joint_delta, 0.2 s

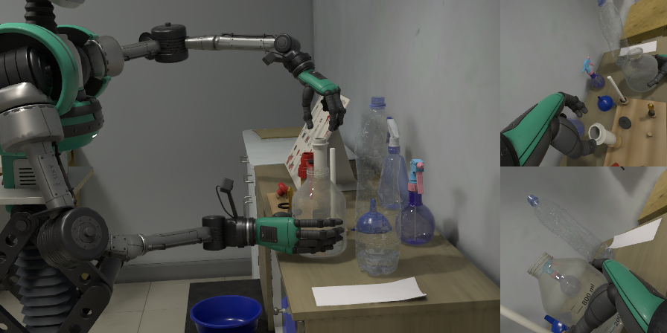R joints 15 18 -48 86 105 51 10, 565 -73 933, 87 50 0, 50 -87 1, 96, tips 15 -21 118, 21 112 120, 4 114 121, -12 113 119, -28 109 99. L joints 104 44 -104 73 112 -50 -20, 619 187 1093, 2 -1 -100, -73 69 -2, 52, tips 15 -14 125, 24 -80 126, 7 -80 126, -10 -40 66, -22 -39 59. Torso joints 341. Base. Camera 363 -1371 1331, 5 98 -21, 100 -6 -5

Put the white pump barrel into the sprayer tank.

R500500501501501500499500t500507502i500495502m500497500r500500499l500501500 L495511508502512483472500t500500500i500500500r500499499l500500501
